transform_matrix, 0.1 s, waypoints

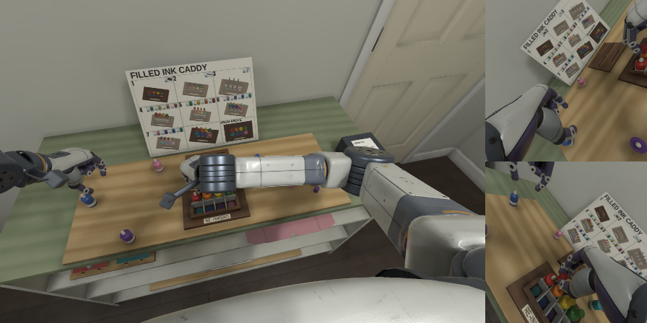R 459 43 915, 5 3 -100, 91 42 6, 6, tips 16 35 124, 24 57 125, 7 56 125, -10 42 56, -22 41 51. L 502 293 964, 0 0 -100, -91 42 0, 24, tips 15 -19 124, 15 -74 126, 6 -43 74, -10 -40 66, -22 -40 59. Base. Camera 123 -15 1448, 59 -13 -80, -22 -98 0
right matrix: -0.417 0.907 0.052 0.459 0.909 0.417 0.025 0.043 0.001 0.058 -0.998 0.915; gripper: 0.006; thumb: 0.016 0.035 0.124; index: 0.024 0.057 0.125; middle: 0.007 0.056 0.125; ring: -0.010 0.042 0.056; little: -0.022 0.041 0.051
left matrix: -0.423 -0.906 -0.002 0.502 -0.906 0.423 -0.001 0.293 0.002 0.001 -1.000 0.964; gripper: 0.024; thumb: 0.015 -0.019 0.124; index: 0.015 -0.074 0.126; middle: 0.006 -0.043 0.074; ring: -0.010 -0.040 0.066; little: -0.022 -0.040 0.059
base: 0.000 0.000 0.000

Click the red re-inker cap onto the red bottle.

right matrix: -0.424 0.903 0.062 0.459 0.905 0.424 0.026 0.052 -0.003 0.067 -0.998 0.908; gripper: 0.000; thumb: 0.017 0.051 0.119; index: 0.022 0.049 0.122; middle: 0.006 0.047 0.121; little: -0.021 0.041 0.051
left matrix: -0.415 -0.910 -0.002 0.502 -0.910 0.415 -0.001 0.291 0.002 0.001 -1.000 0.965; middle: 0.006 -0.044 0.074
base: 0.000 0.001 0.000
